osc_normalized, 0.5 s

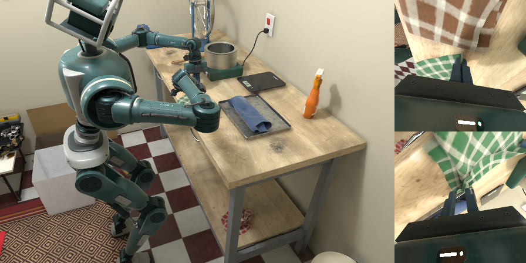R 458 -26 944, 58 22 -78, 13 93 36, 24. L 498 192 909, 0 -20 -98, 100 0 0, 2. Base. Camera 42 -1081 1647, 27 75 -61, 94 -34 -1

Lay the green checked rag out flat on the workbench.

[0.044, 0.025, -0.078, -0.035, -0.092, 0.135, 0.57, 0.000, 0.000, 0.000, 0.000, 0.000, 0.000, 0.94, 0.000, 0.000, 0.000]
